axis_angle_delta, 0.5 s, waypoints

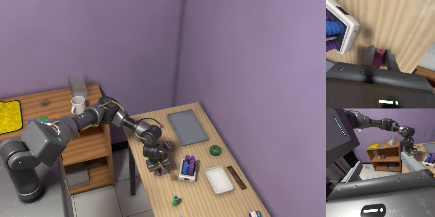R 428 -111 1139, -34 94 -8, 94 34 -2, 110. L 572 323 825, 29 2 -96, -96 6 -29, 32. Camera 202 -546 2156, 27 68 -68, 94 -33 5

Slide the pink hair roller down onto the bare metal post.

right position: 0.0 0.0 0.0
left position: 0.1 0.0 -0.5; rotation: -0.32 -0.67 0.67 0.1; gripper: 0.0
